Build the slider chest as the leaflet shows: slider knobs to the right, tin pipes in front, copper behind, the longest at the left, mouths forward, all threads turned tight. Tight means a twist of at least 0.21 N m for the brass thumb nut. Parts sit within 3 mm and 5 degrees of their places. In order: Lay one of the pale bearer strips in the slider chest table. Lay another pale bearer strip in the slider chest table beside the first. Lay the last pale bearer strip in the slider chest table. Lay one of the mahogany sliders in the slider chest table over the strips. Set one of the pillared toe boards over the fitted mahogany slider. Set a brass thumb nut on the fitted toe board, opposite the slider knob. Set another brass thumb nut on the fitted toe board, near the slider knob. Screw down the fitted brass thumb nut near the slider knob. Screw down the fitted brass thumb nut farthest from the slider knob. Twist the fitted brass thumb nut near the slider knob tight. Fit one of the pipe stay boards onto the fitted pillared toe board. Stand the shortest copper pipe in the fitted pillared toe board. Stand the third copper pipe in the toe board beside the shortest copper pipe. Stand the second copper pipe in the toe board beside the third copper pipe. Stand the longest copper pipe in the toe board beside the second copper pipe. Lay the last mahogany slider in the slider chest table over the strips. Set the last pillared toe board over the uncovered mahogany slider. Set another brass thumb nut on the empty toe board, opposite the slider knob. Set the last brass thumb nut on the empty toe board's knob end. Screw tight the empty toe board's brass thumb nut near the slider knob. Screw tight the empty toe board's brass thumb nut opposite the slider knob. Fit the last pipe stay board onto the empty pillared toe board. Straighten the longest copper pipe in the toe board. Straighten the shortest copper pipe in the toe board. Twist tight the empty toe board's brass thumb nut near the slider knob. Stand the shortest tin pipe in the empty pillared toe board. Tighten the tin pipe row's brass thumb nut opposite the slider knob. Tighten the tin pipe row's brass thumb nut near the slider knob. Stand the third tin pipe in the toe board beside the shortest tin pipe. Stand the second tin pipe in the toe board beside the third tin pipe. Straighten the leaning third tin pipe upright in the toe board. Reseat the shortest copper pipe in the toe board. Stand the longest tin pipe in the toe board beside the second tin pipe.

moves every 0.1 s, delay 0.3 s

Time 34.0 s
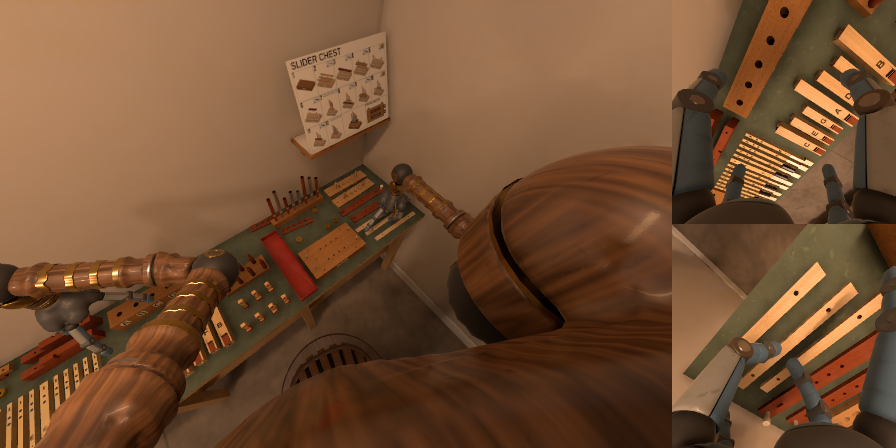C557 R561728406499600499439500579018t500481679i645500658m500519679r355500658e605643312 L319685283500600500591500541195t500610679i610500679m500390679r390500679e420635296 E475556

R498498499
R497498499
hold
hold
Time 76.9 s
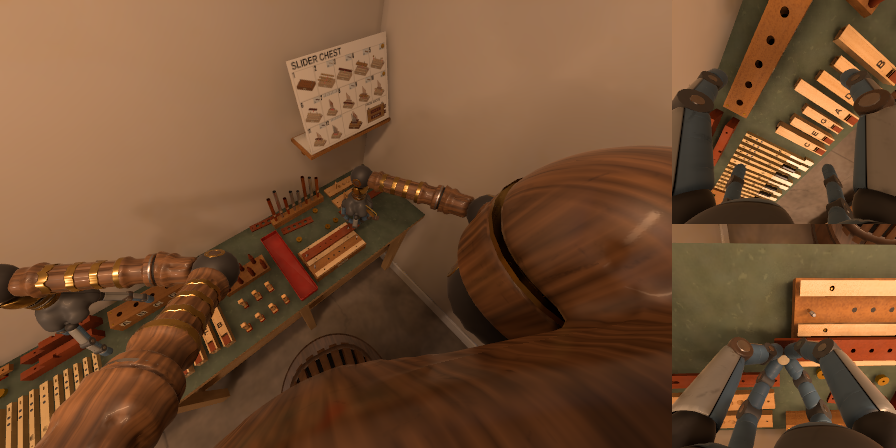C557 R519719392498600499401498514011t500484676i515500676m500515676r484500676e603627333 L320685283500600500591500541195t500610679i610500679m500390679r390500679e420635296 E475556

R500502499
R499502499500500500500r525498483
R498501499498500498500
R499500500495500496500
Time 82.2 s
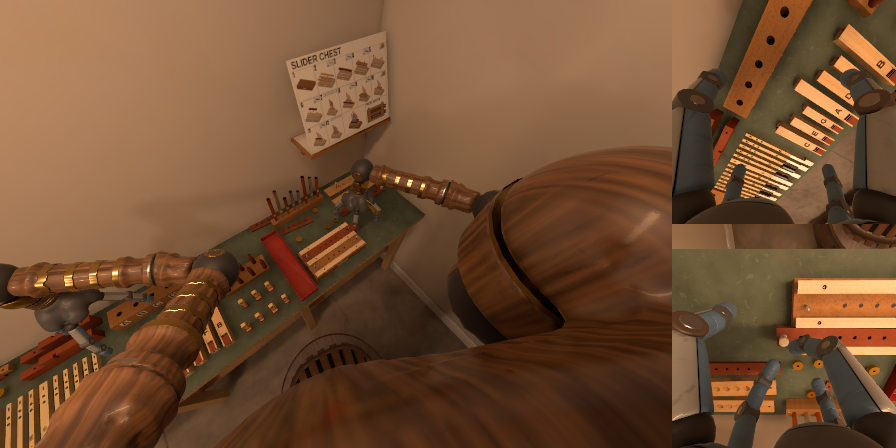C557 R519709392499600501401499514158t500404679i522500679m500582683r478500679e606623334 L320684283500600500591500541195t500610679i610500679m500390679r390500679e420635297 E475556

R499499544512486505500
R499498545513486505500
R499498545514486505500
R499498544514486504500
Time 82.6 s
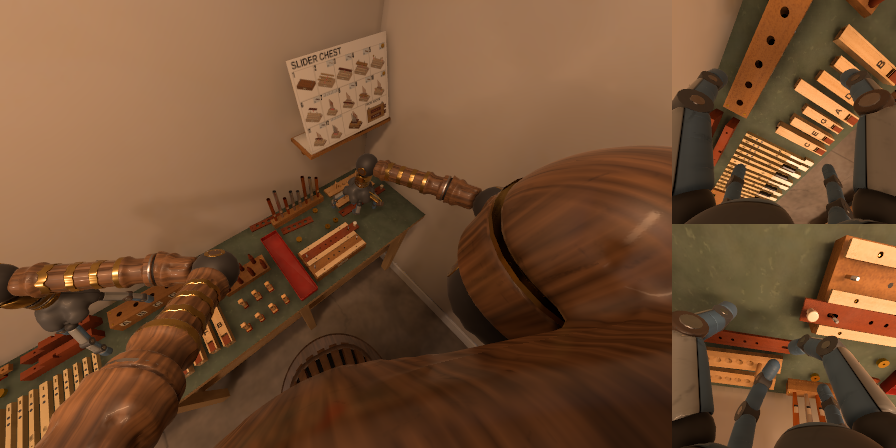C557 R518710410490599513401491494173t500404679i522500679m500596679r478500679e605621336 L320685283500600500591500541195t500610679i610500679m500390679r390500679e420635296 E475556

R499500544514486503500
R498503545515487502500e488499509
R498507546516487502500e484501510
R497511546516487502500e479505510
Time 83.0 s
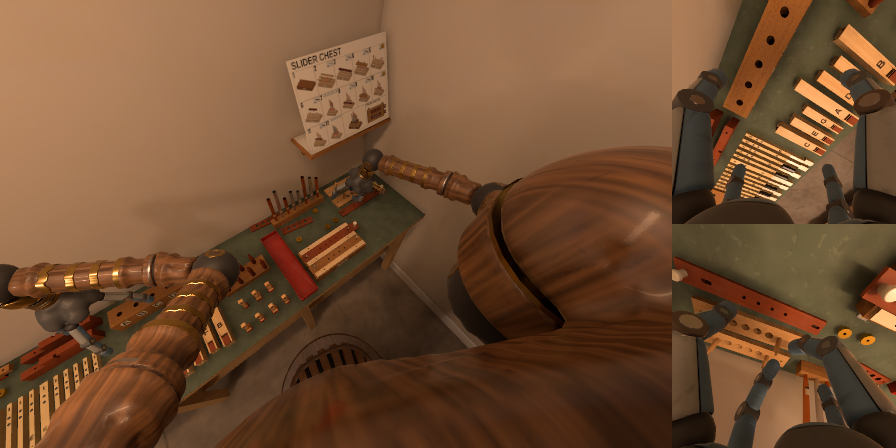C557 R518710431479594528405488470173t500404679i522500679m500597679r478500679e604619338 L320685283500600500591500541195t500610679i610500679m500390679r390500679e420635296 E475556

R497516546515488503500
R497519543515489502500
R498512526510493501500
hold
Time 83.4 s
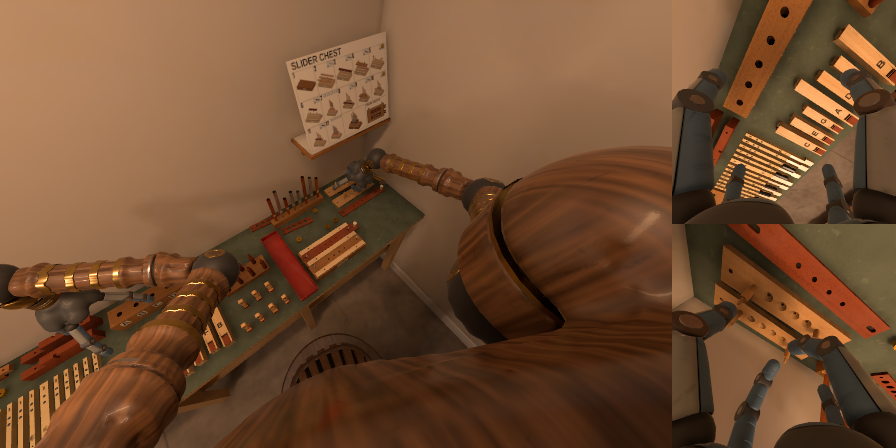C557 R517713452470586541414494450173t500404679i522500679m500597679r478500679e597620342 L319685283500600500591500541195t500610679i610500679m500390679r390500679e420635296 E475556

R501498499
hold
R499500499
R496506503501500500500
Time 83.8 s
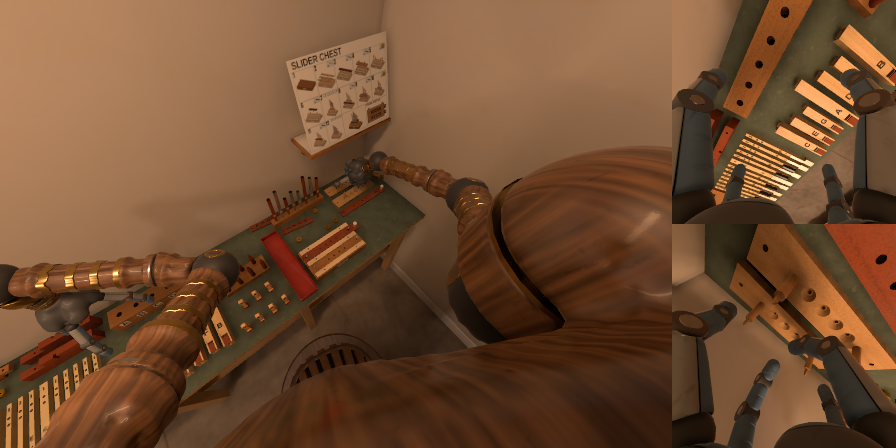C557 R516719464463580548420499440173t500404679i522500679m500597679r478500679e590622344 L320685283500600500591500541195t500610679i610500679m500390679r390500679e420635296 E475556

R493513508
R492516509
R493514508501501500500
R495512505
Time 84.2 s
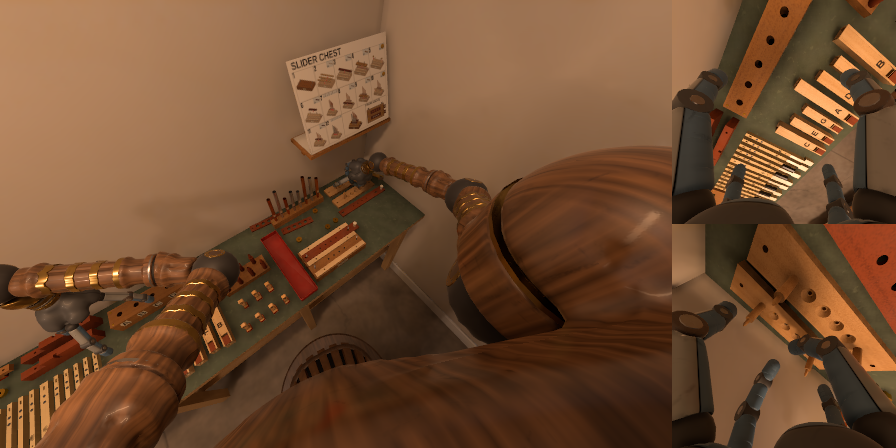C557 R516720465463579549420500440173t500404679i522500679m500597679r478500679e588623345 L319685283500600500591500541195t500610679i610500679m500390679r390500679e420635296 E475556

R497510503
R498504501
hold
hold
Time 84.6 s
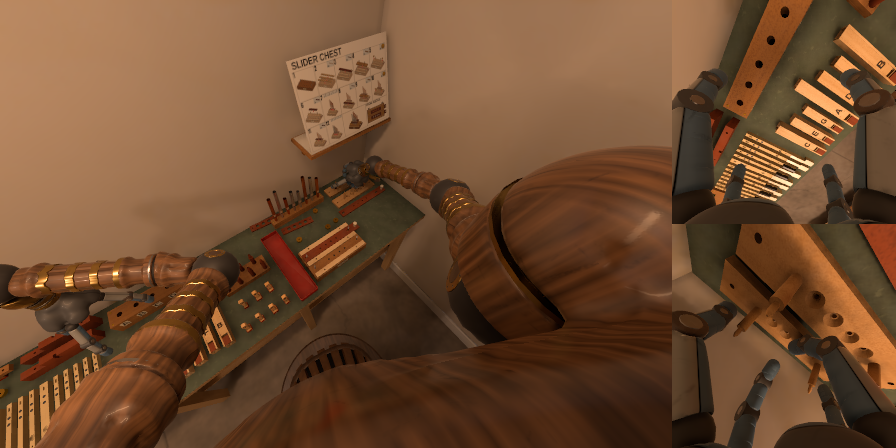C557 R513727469463579549420500440173t500404679i522500679m500597679r478500679e578626347 L320685283500600500591500541195t500610679i610500679m500390679r390500679e420635296 E475556

hold
hold
R499497498
R499496497
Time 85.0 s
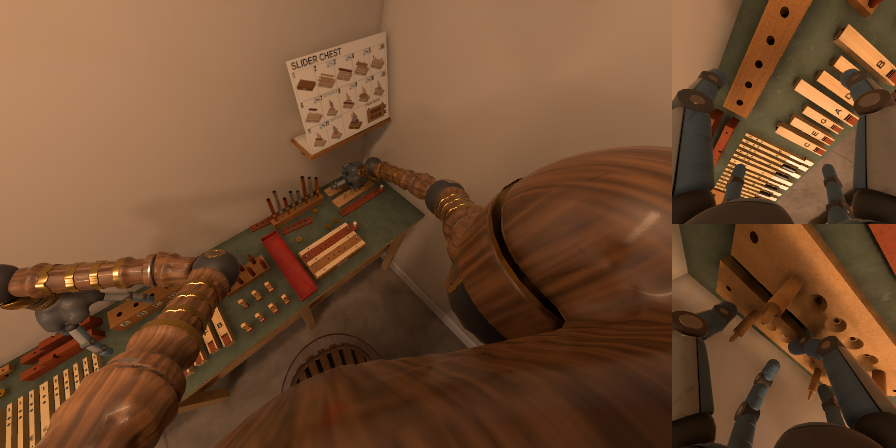C557 R513729469463579550420500441173t500404679i522500679m500597679r478500679e576627348 L320685283500600500591500541195t500610679i610500679m500390679r390500679e420635296 E475556

hold
R500498498
hold
hold
Rt500512500m500483502
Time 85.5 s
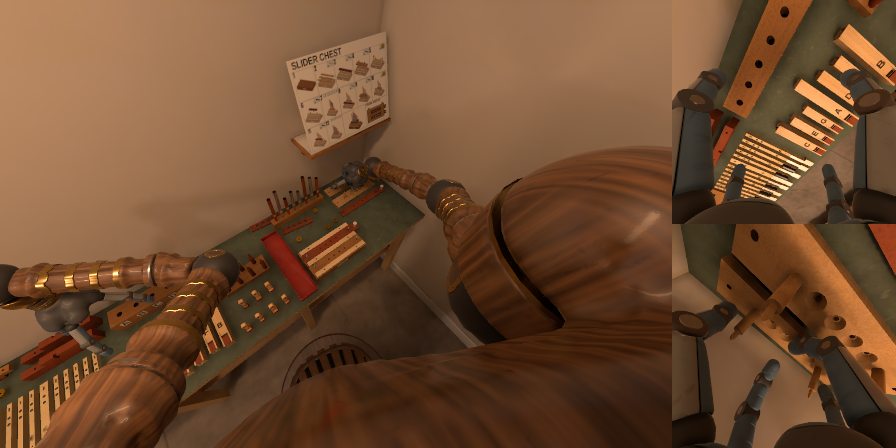C557 R512728469463579550420500440173t500404679i522500679m500597679r478500679e577627348 L320685283500600500591500541195t500610679i610500679m500390679r390500679e420635296 E475556

hold
Rm500485501
Rm500488500
Rt500505499m500484500
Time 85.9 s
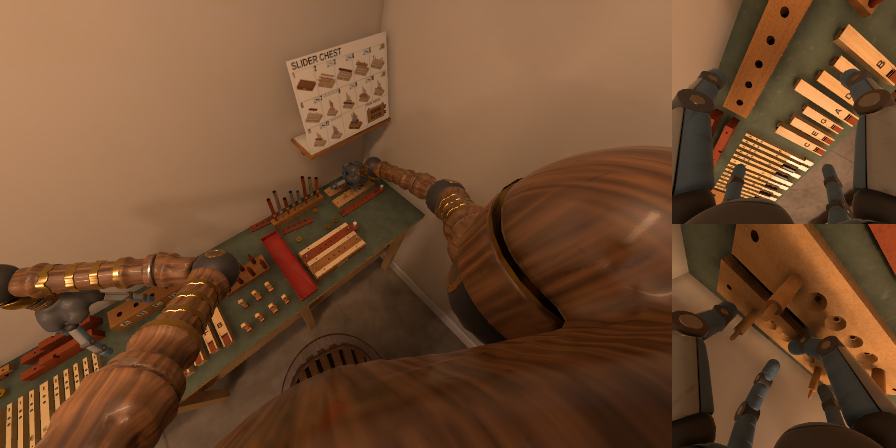C557 R513728469463579550420500441173t500404679i522500679m500597679r478500679e577627348 L320685283500600500591500541195t500610679i610500679m500390679r390500679e420635296 E475556

Rt500506500
hold
Rt500509502
Rt500511503
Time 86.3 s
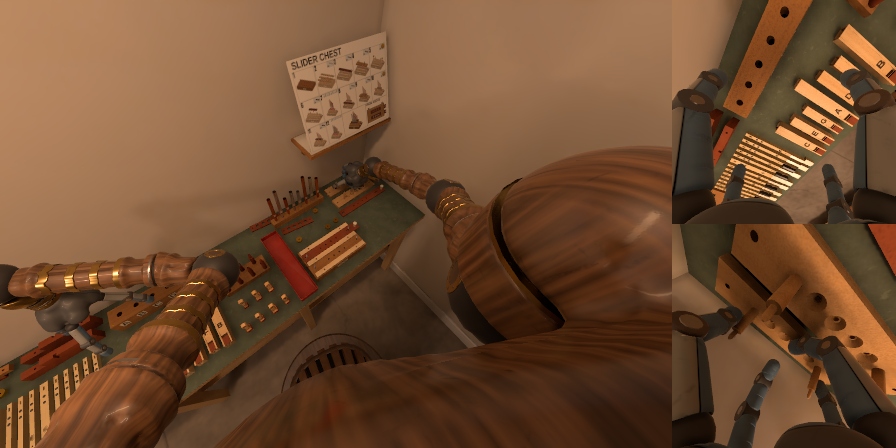C557 R513728469463579550420500441152t500411678i522500679m500584680r478500679e577627348 L320685283500600500591500541195t500610679i610500679m500390679r390500679e420635296 E475556

Rt500513503
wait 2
R499493498
R499487497
R500476493e516488502
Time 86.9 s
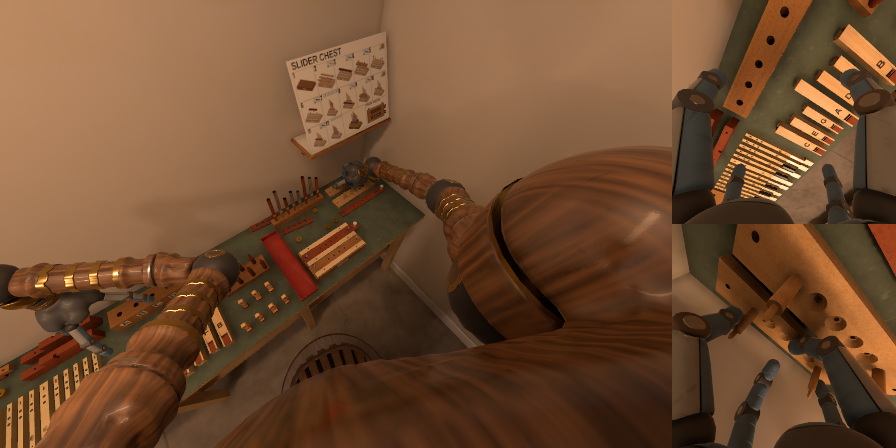C557 R513728469463579550420500441151t500413680i522500679m500584680r478500679e577627348 L320685283500600500591500541195t500610679i610500679m500390679r390500679e420635296 E475556

R500466486500499500500
R499461476500498499500
R498463465500498499500
R496467458
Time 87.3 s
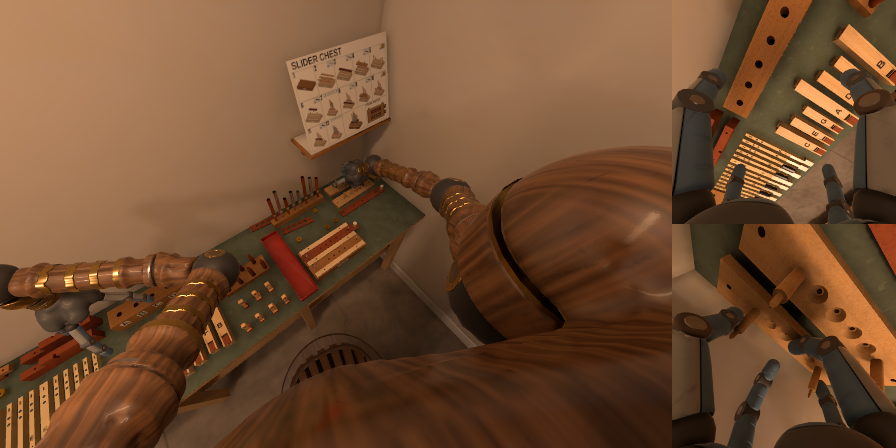C557 R512723468463579550419500441151t500413680i522500679m500585680r478500679e581624347 L320685283500600500591500541195t500610679i610500679m500390679r390500679e420635296 E475556

R493475452500498500500
R490483448
R489491446
R487497445
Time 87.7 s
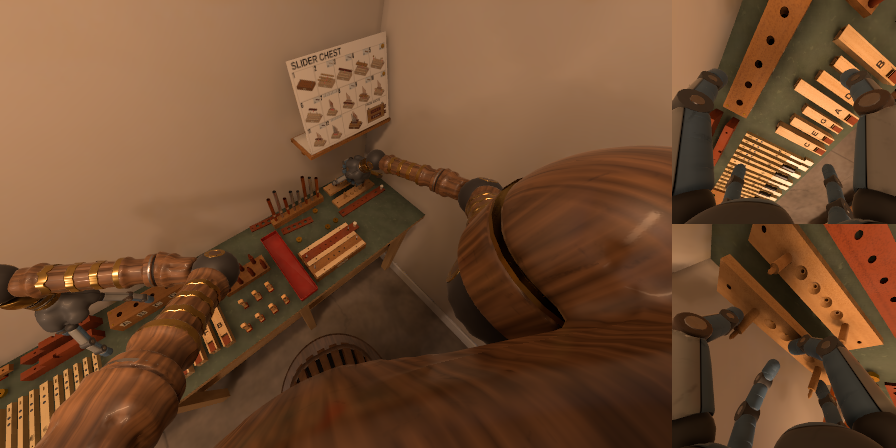C557 R512708455464579550420502439151t500413680i522500679m500585680r478500679e598620341 L320685283500600500591500541195t500610679i610500679m500390679r390500679e420635296 E475556

R486500445
R485501445499500501500
R484502445
R484501445
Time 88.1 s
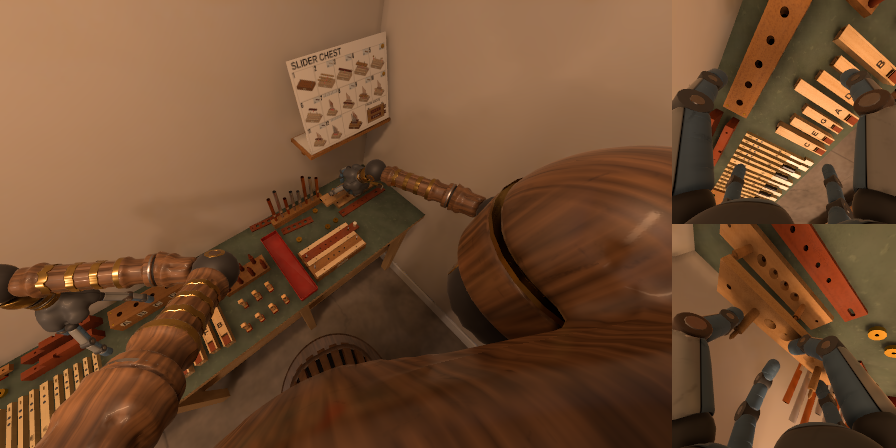C557 R507704433463579550421502439151t500413680i522500679m500585680r478500679e608626329 L319685283500600500591500541195t500610679i610500679m500390679r390500679e420635296 E475556

R484499445
R484498445499501500500
R484497445
R484497445
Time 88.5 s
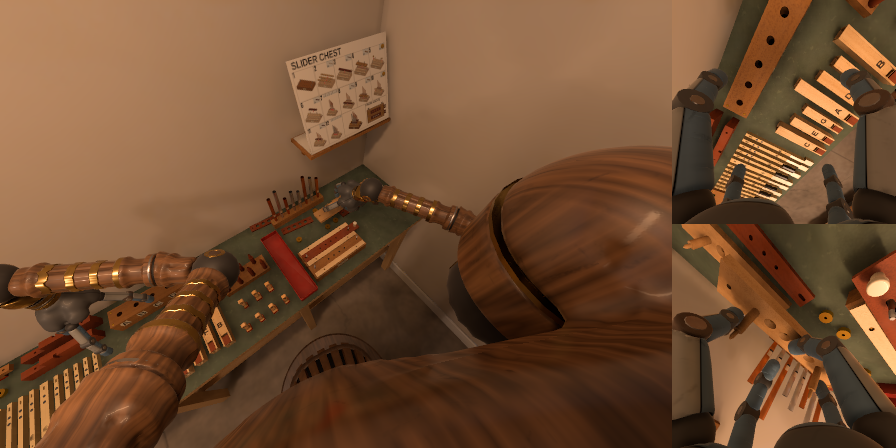C557 R501704410463578550421501439151t500413680i522500679m500585680r478500679e612635315 L319685283500600500591500541195t500610679i610500679m500390679r390500679e420635296 E475556

R485498445
R485500446499500501500
R486502450e499507488
R490509467e500498504
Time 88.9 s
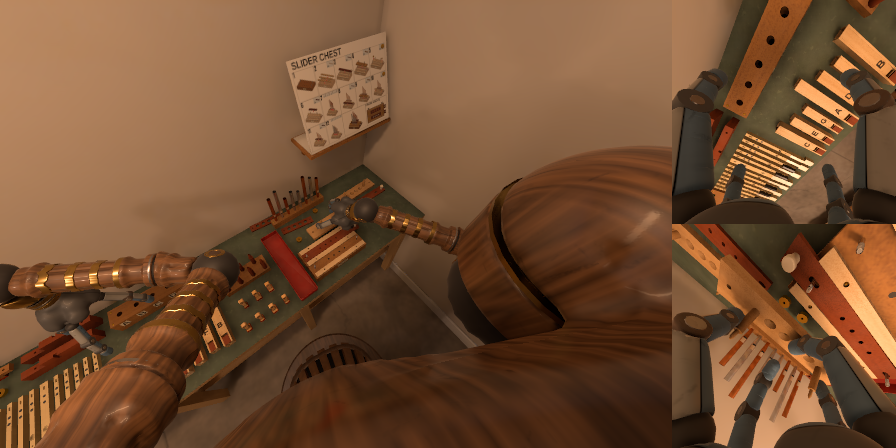C557 R494703387464579550420501440151t500413680i522500679m500585680r478500679e612643304 L320685283500600500591500541195t500610679i610500679m500390679r390500679e420635297 E475556

R495514486e499497508
R499511496e498499505
hold
hold
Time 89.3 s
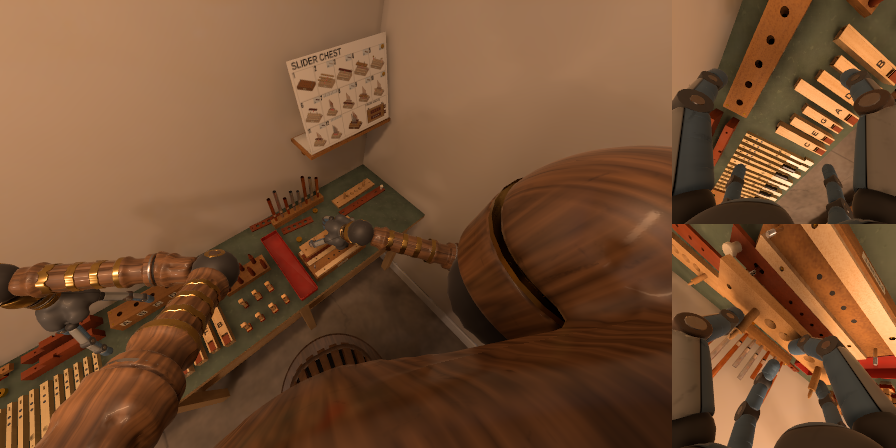C557 R489704369463578550420500440151t500413680i522500679m500585680r478500679e613645299 L319685284500600500591500541195t500610679i610500679m500390679r390500679e420635297 E475556

hold
hold
hold
R500500500
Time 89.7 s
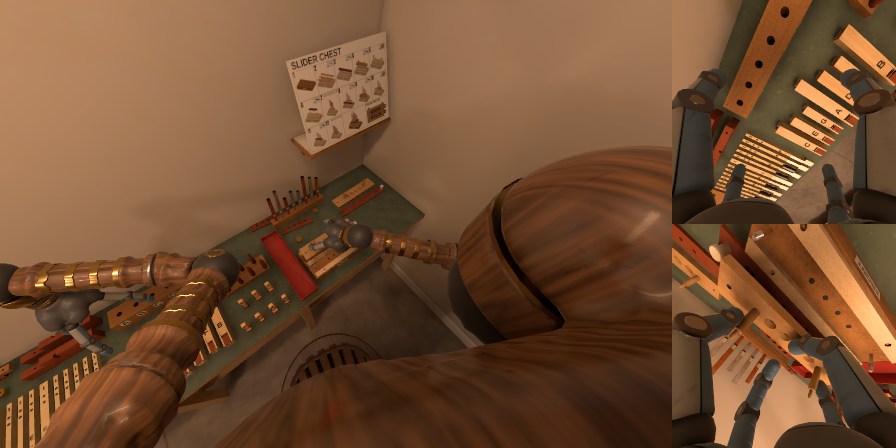C557 R488708367463579549420500440151t500413680i522500679m500585680r478500679e613645299 L319685284500600500591500541195t500610679i610500679m500390679r390500679e420635297 E475556

hold
hold
R501499499
hold
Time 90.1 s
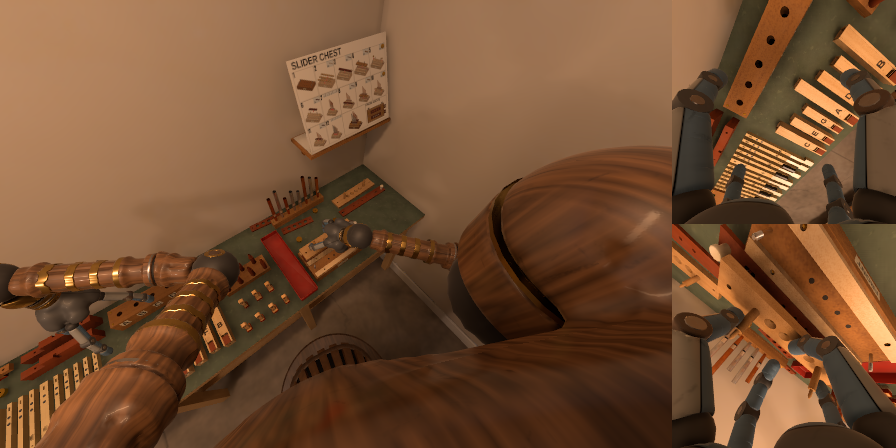C557 R488708367463579549420500440151t500413680i522500679m500585680r478500679e613645299 L319685284500600500591500541195t500610679i610500679m500390679r390500679e420635297 E475556

hold
R500501498
R500502498501501499500
R500504498
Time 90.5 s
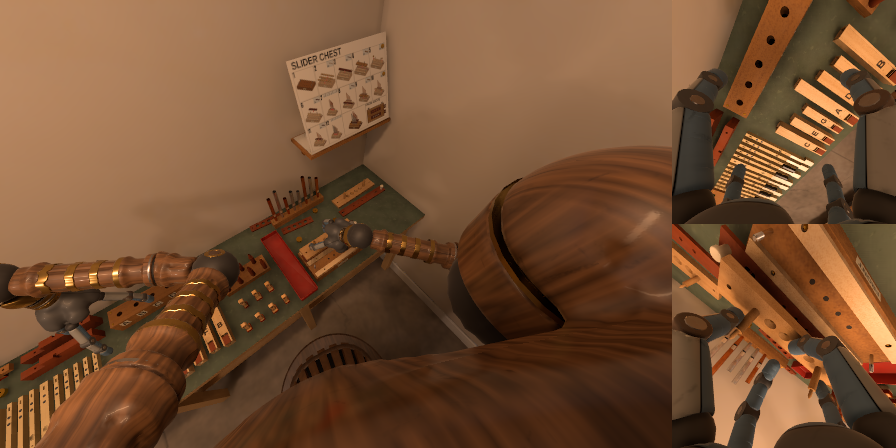C557 R488708367463579549420500440151t500413680i522500679m500585680r478500679e613645299 L319685284500600500591500541195t500610679i610500679m500390679r390500679e420635297 E475556

R500507498
R500510499
R500511499
R500510499
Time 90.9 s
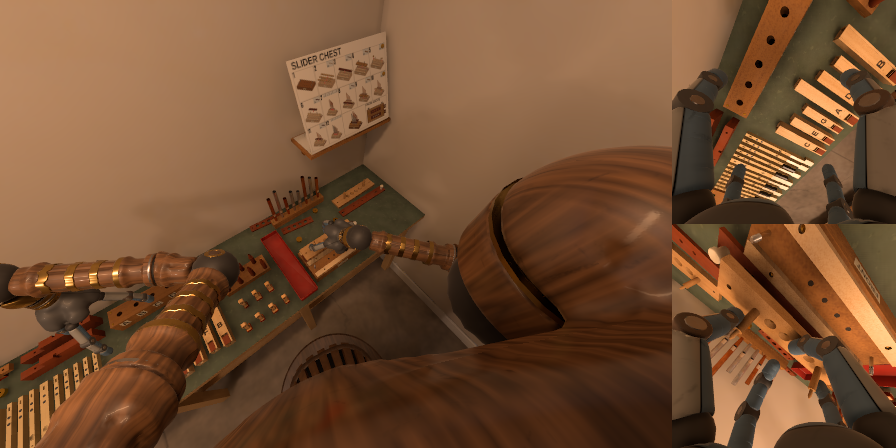C557 R488710367464579550420501441151t500413680i522500679m500585680r478500679e612645299 L319685284500600500591500541195t500610679i610500679m500390679r390500679e420635297 E475556

R500508499
R500504498
hold
R500499499
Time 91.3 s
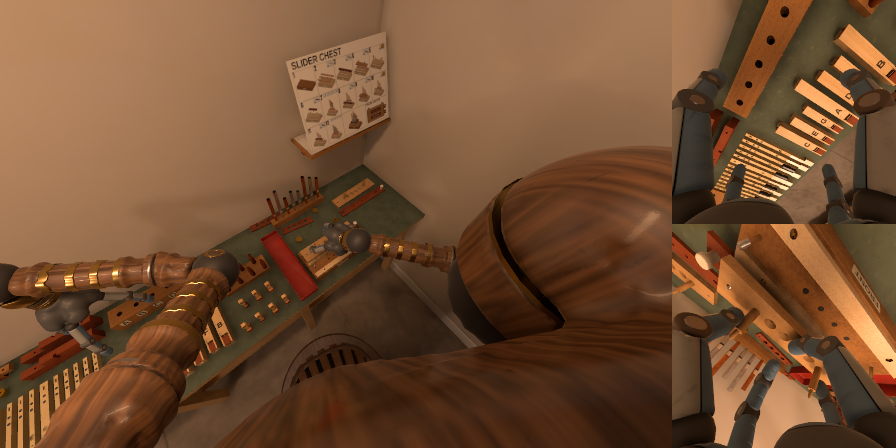C557 R488715367464579550420501441151t500413680i522500679m500585680r478500679e612646298 L319685284500600500591500541195t500610679i610500679m500390679r390500679e420635297 E475556

hold
Rt500488499m500509500
Rt500483497m500511499
Rt500479495m500513498
Rt500486497m500510499
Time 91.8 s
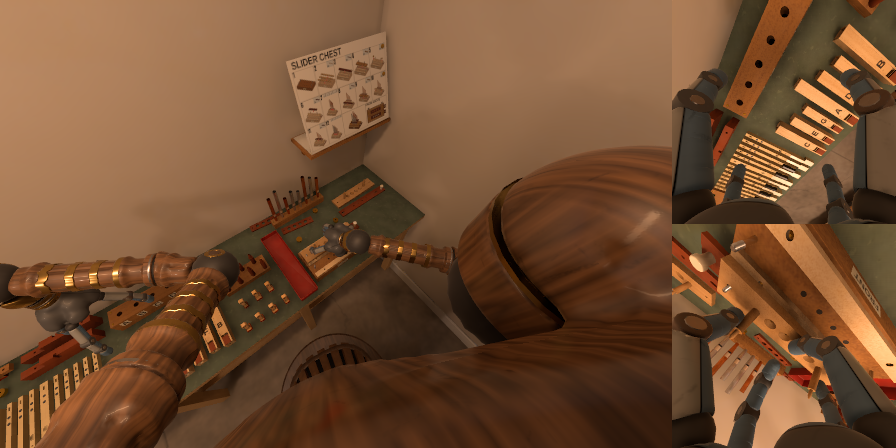C557 R488716367464579550420501441152t500413680i522500679m500585680r478500679e612646298 L319685284500600500591500541195t500610679i610500679m500390679r390500679e420635297 E475556

Rt500500501m500504500
Rt500508502
Rt500510502m500498500
Rt500507501
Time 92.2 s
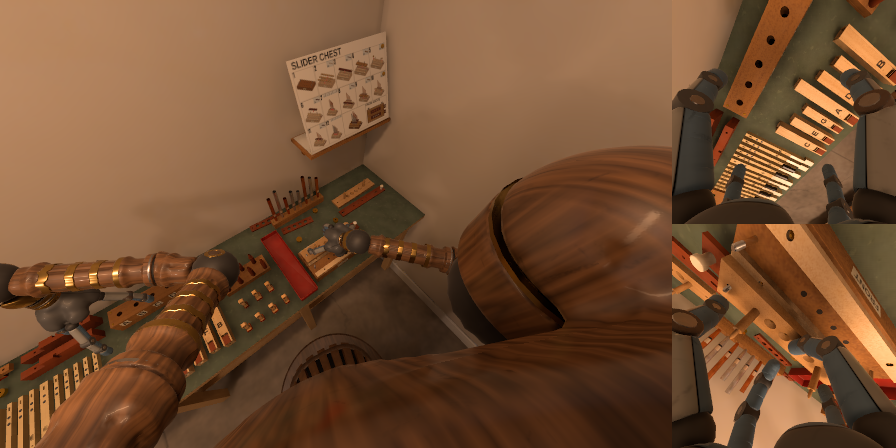C557 R488716367464579550420501441187t500392676i522500679m500598679r478500679e612646298 L319685284500600500591500541195t500610679i610500679m500390679r390500679e420635297 E475556

hold
hold
R503489495e503498498
R506478491e508495498
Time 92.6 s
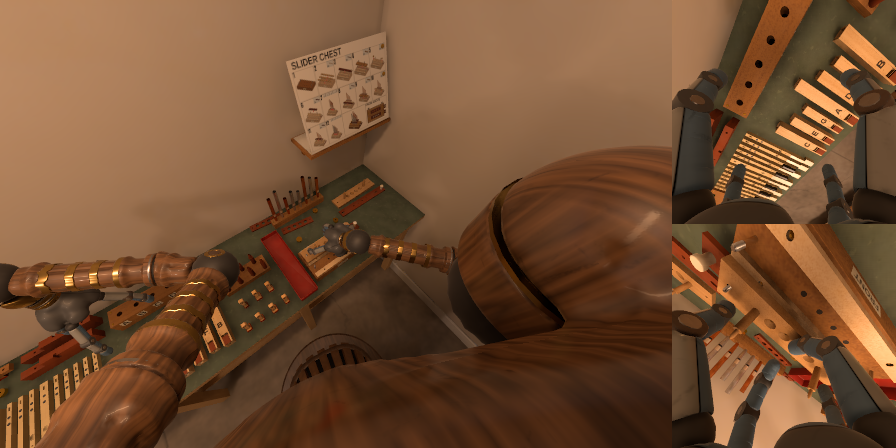C557 R488716367464579550420501441175t500402679i522500679m500597679r478500679e611646298 L319685284500600500591500541195t500610679i610500679m500390679r390500679e420635297 E475556

R508471488e513487505
R509471487e515478517
R506481491e510482516
hold
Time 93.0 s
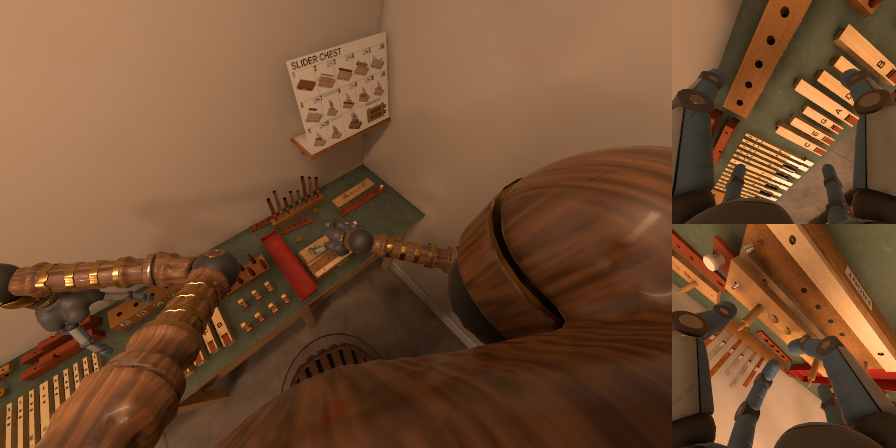C557 R490710365464579550420501441174t500403679i522500679m500597679r478500679e614645297 L320685284500600500591500541195t500610679i610500679m500390679r390500679e420635297 E475556

hold
hold
Rt500516500i508500500m500490500r492500500
R500499499t500535501m500481502
